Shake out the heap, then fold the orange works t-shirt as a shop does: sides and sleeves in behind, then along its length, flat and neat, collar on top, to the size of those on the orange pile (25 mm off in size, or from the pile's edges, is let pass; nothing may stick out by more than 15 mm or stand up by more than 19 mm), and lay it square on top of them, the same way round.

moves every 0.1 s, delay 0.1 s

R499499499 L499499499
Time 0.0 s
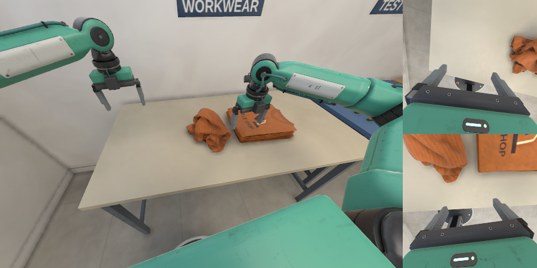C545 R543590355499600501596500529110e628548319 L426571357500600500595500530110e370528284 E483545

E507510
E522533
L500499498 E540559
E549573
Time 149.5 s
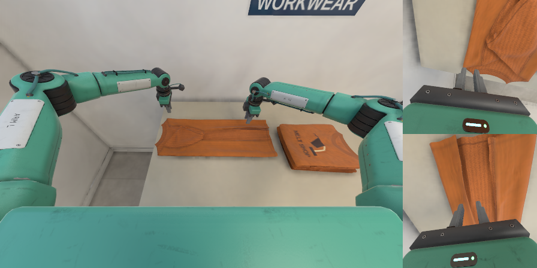C553 R563643384500600500500500400030e621567313 L448639398500600509500509400019e392555325 E500553

hold
R498499498 L499499499500500500503
R491497494500498500500 L498499499500498500500
R481496490500495500500 L497500500500495500500
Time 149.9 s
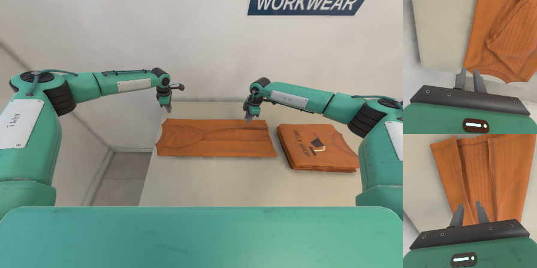C553 R563643384500600500500500400030e620567313 L448638398500600509500509400022e391555325 E500553

R470494485500491500500 L496500500499492499500
R463494481500489500503 L495501500499491499503
R459494479500488500500 L493501501499490500500
R459494479500488500500 L493501501499489500500
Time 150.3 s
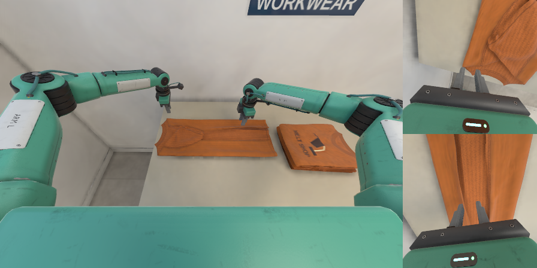C553 R552642378500600500511500401033e618567315 L447639399500600508510507401025e391556325 E500553

R460494479500488500500 L494501501499489499500
R460495479500488500500 L495501501499489499505
R460496480500488500500 L495501501499489500500
R460496480500487500503 L495501501499488500500
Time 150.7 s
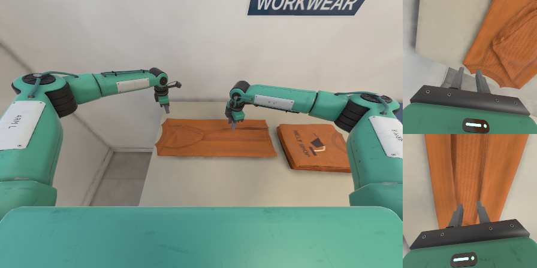C553 R535640370500600500528500404033e611567319 L444640400499600506525506403030e391557325 E500553

R459497480500486500500 L495501500499488499500
R459497481500487500500e473499514 L495501500499488499504e505502502
R458497481500486500500 L495502500499488499500e505501503
R459497482500486500500 L496502501499488500503
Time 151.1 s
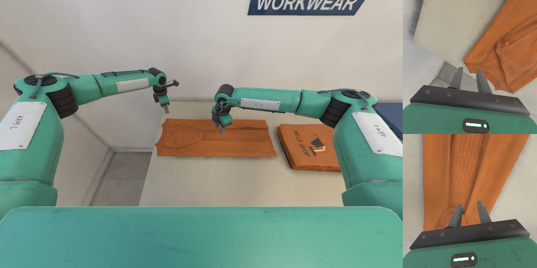C553 R518639362500600500545500411036e602567324 L442641400499600504541504409034e392557325 E500553

R459499482500485500500 L496502500499487500500
R459498483500485501504 L497501500499486499500
R459499484500485501500 L497503499498486499500
R460499486500485500500 L497503499498486499504
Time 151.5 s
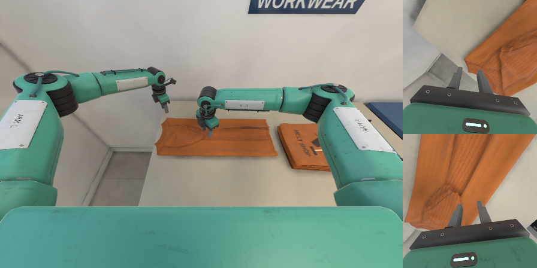C553 R501637355500600500563500423040e589566329 L440641401499600502558502418037e392557325 E500553

R461500489500485500500 L498503499499486500500
R462500490500485500500e464500506 L498503499500486500500
R461501490500486500500e461500505 L499504499500485500500
R461502490500486501504 L499504499500485500503
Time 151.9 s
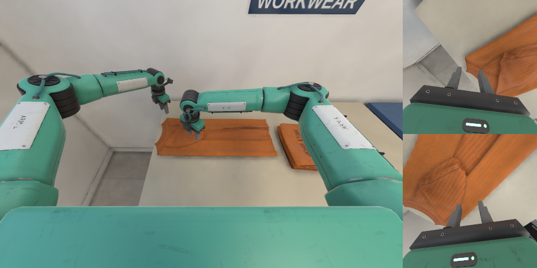C553 R485638351500600500579500438040e574568333 L439643401500600500573500432041e393558325 E500553

R462505490500486501500 L499505498500485500500
R463505491500486501500 L499504499500484500500
R464507491500486500500 L500505499500484500500
R465508492500487500503 L500505499500485500503
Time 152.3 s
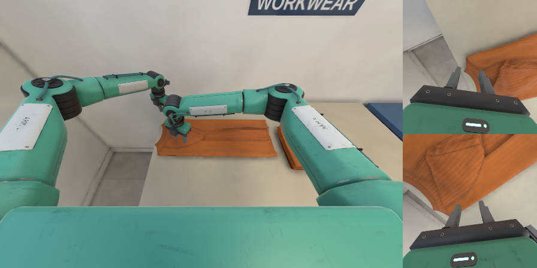C553 R468640347500600500589500455044e559569334 L439646401500600500587500450044e393560325 E500553

R466510492500486500500 L500505499500485500500
R468511493500486501500 L500506499500484500500
R469512493500486501500 L500507499500484500500e506504502
R471513494501487501503 L500507499500485500503
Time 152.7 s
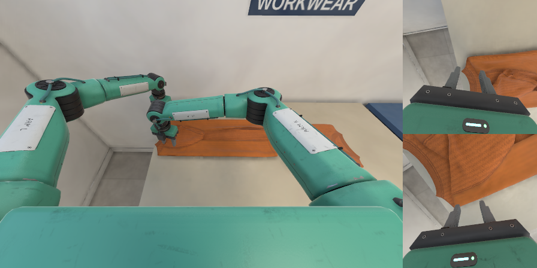C553 R454645344500600499597500474047e544572332 L438649401500600500596500471047e394562325 E500553

R472514494501487500500 L500506499500485500500
R474514495500487500500 L500507498500485500500
R480511496500489500500 L500505499500488500500
R487508497500492501500 L501503499500492500500
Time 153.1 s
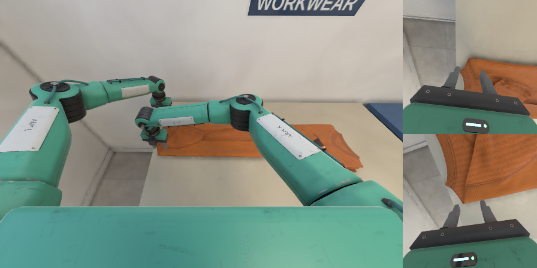C553 R442651342501600500600499493050e531576328 L438653401500600500600500492050e395563326 E500553

R494503498 L502501499500496500500
hold
R501499500501500500500
hold
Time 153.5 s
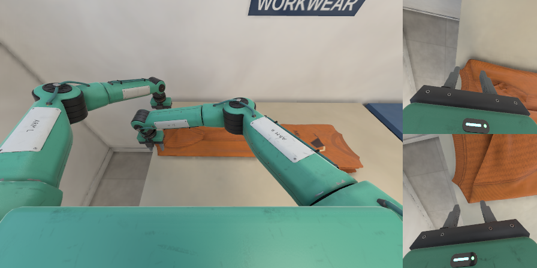C553 R438654342500600499600500500050e528577327 L438654401500600500600500500050e395564326 E500553

hold
R501502499 L501502499
R501505499500500499500 L502505499500499499500
R501510500500500497500 L502509499500500497500
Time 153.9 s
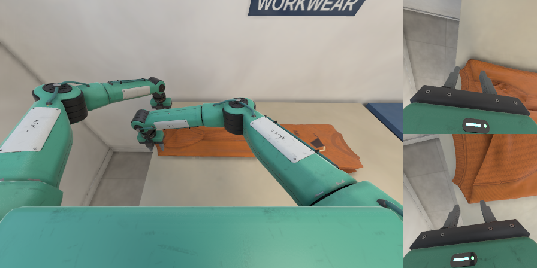C553 R438654342500600500600500500050e527577327 L438654401500600500600500500050e395564326 E500553

R501512500500500496503 L502512499501500496503
R501514499500500496500 L502514499501500496500
R502513499500500497500 L503514499500500497500
R502513499500500498500 L502513499500500498500e508511503
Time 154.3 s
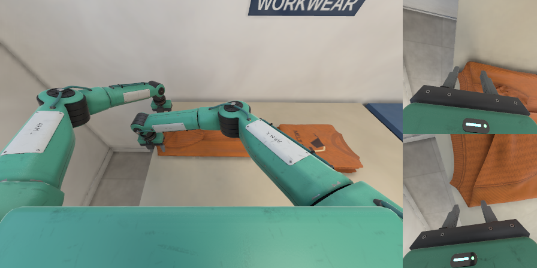C553 R438659342505600500600495500053e524580325 L439660401505600500600495500053e395569325 E500553

R502513500 L502512499e507508501
R501511499 L501510499e507508502
R501506499 L501506499
L501503499
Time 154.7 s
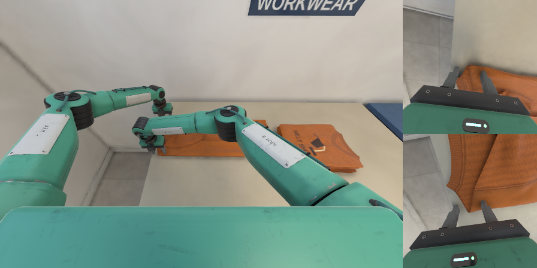C553 R438665342507600500600493500053e522583323 L439665401507600500600493500053e396571325 E500553

R501500499
hold
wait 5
R502500499500500500492 L503499499500500500492
R504500499500500500485 L505500499500500500485
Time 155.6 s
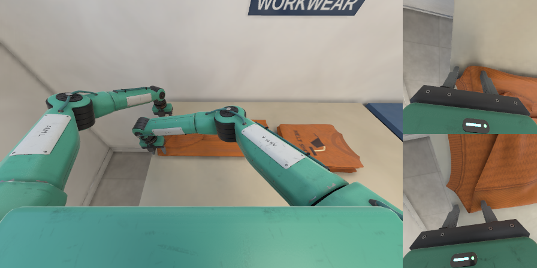C553 R438665342507600500600493500053e521583323 L439666402507600500600493500052e397572326 E500553

R506500499 L506500499
R506500499500500501492 L505499499500500501492
R506500500 L505499498
R505500500500500500493 L504500498500500500493
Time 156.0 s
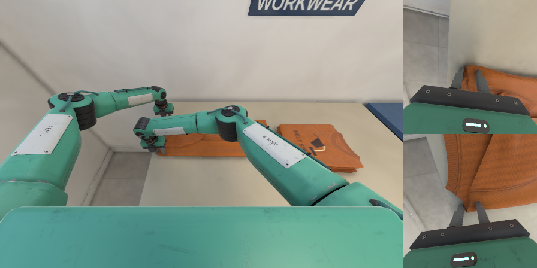C553 R440665342507600500600493500030e523583324 L441666402507600500600493500030e398572326 E500553

R505500499 L505500499
R505500499500500500493 L505500499500500500493
R506500499 L506500499
R505500499 L505500499
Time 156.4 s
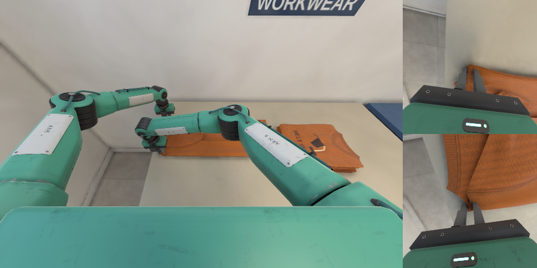C553 R442665342508600500600492500016e525582324 L443665402507600500600493500016e399572326 E500553

R504500499
hold
hold
hold
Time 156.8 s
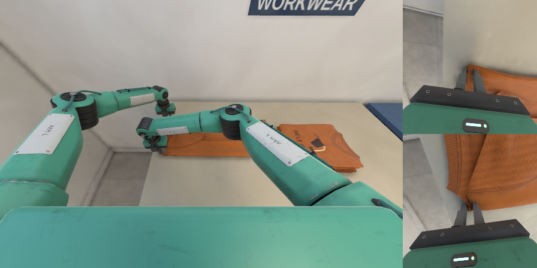C553 R443665342507600500600493500016e526582325 L443665402507600500600493500016e399572327 E500553

R504500500500500500493 L504500498500500500493
R505500500500500500492 L505499498500500500492
R505500499500500501495 L505499499500500500494
R504500499 L504500499
hold
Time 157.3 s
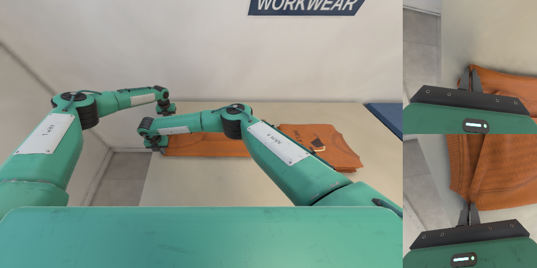C553 R444665343507600500600493501004e527582325 L445665402507600500600493500006e400572327 E500553

hold
hold
R502500499500500500490
hold
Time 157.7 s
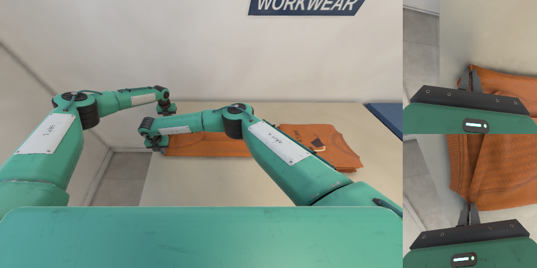C553 R444665343507600500600493501004e528582326 L445665402507600500600493500006e400572327 E500553

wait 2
R499499499 L499499498
R497497499 L497496498
R495494498 L494494499
R493492498 L492492499
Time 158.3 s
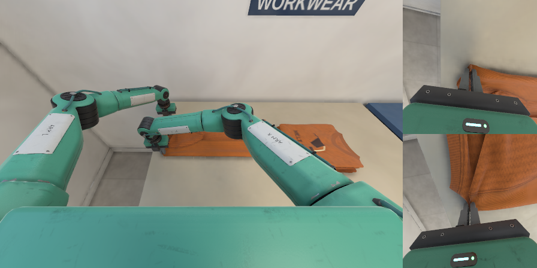C553 R443664343507600500600493501004e527582325 L444665401507600500600493500006e399572326 E500553

R492491499 L492490499
R493490499 L492490499
R493490499 L492490499
R493491499 L493491499
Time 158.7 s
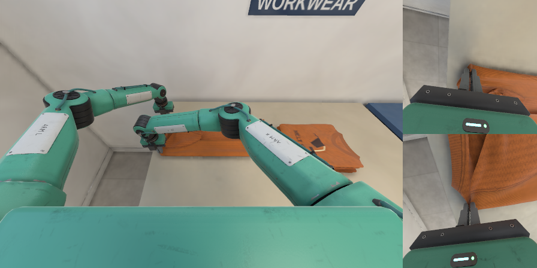C553 R440661342507600500600493501004e524580325 L441661401507600500600493500005e396570325 E500553

R495493499 L494492499
R497494499 L496494499500500501500
L498496499
R500498499
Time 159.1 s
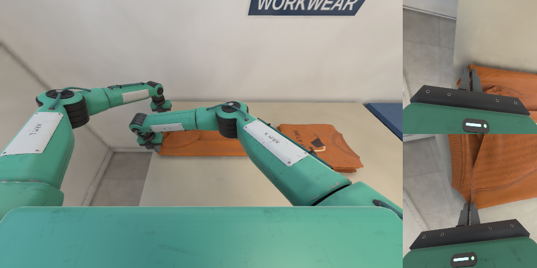C553 R438658342507600500600493501004e522579324 L438659401507600500600493500005e394568325 E500553

hold
hold
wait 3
R502499498
hold
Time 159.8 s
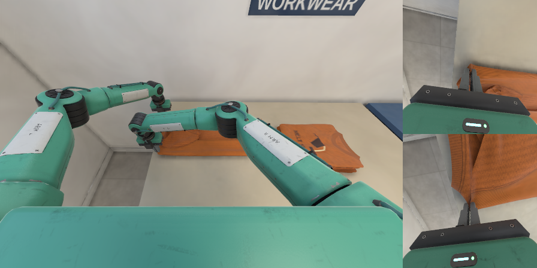C553 R437658342507600500600493501004e522579324 L438659401507600500600493500005e394568325 E500553

hold
hold
R505491499 L504490499e503494501
R509481499 L508480499e503488502
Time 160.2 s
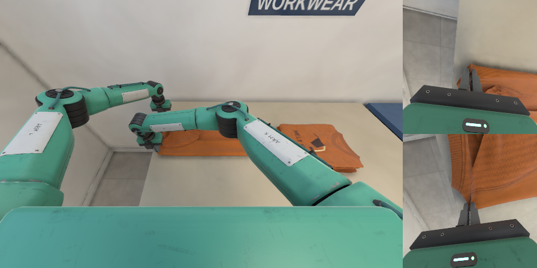C553 R438658342507600500600493501004e522579324 L438659401507600500600493500005e394568325 E500553

R514471499500500501500 L514469499500500501500e505485504
R518465498 L518465498500500502500e507483505
R522463499500500501500 L521462499e510481506
R523463499500500502500 L523463499500500502500
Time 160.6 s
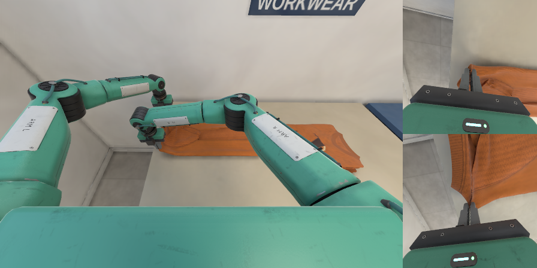C553 R443648342506600500600494500004e530573328 L443648401506600500600494500005e395561326 E500553

R524464499 L524464499
R524466498 L525466498
R525466499499500501500 L525465499500500501500
R527466499 L526466499
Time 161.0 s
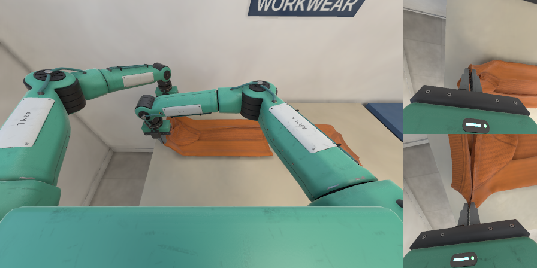C553 R452634342504600500600496500004e541565332 L452634402504600500600496501005e398555328 E500553

R529468499500500501500 L528467499500500502500e522483506
R530468499500500501500 L529468498
R531470498 L531469498
R531470499500500501500 L531470499500500501500
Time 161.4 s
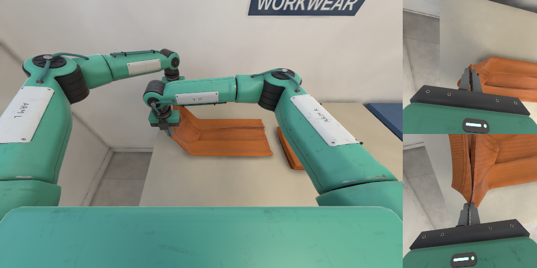C553 R463620342502600500600498501004e554557334 L463620402502600500600498501005e405547330 E500553

R531472499500500501500 L531471498
R530473499 L531472498500500501500
R525478499 L526478498
R518484499 L518485498e519492502
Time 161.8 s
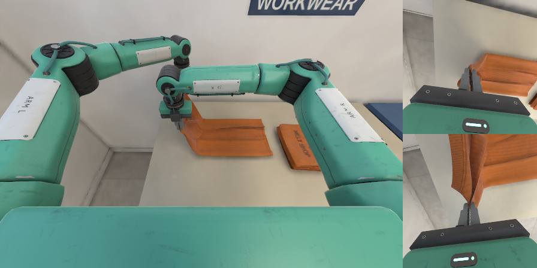C553 R475608342500600500600500501004e567551334 L475609402501600500600499501005e415542332 E500553

R508492499 L508492499e512497502
R502497499500500500500 Le507499501
hold
L499499499
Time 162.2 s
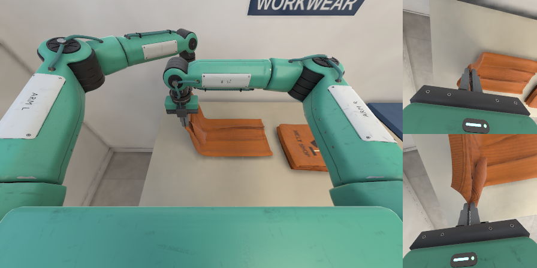C553 R480604342500600500600500501004e572549334 L480605402500600500600500501005e419539332 E500553

hold
hold
hold
R500499499
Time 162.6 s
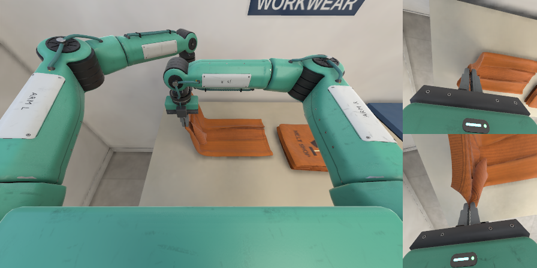C553 R480605342500600500600500501004e572549334 L480605402500600500600500501005e419539332 E500553

hold
hold
hold
hold
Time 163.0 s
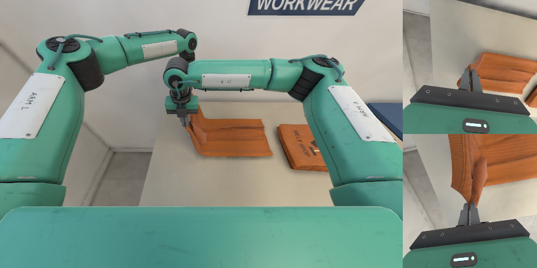C553 R480605342500600500600500501004e572549334 L480605402500600500600500501005e419539332 E500553

hold
hold
hold
hold
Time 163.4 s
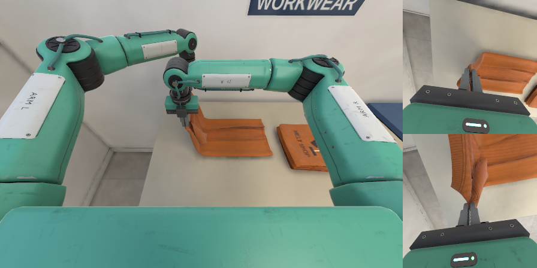C553 R480605342500600500600500501004e572549334 L480605402500600500600500501005e419539332 E500553

hold
R504501499500500501500 L504501499500500501500
R508504499500500502500 L507504499500500502500
R512507499500500503500 L512507498500500503500
R514508499500500504500 L514508498501500504500
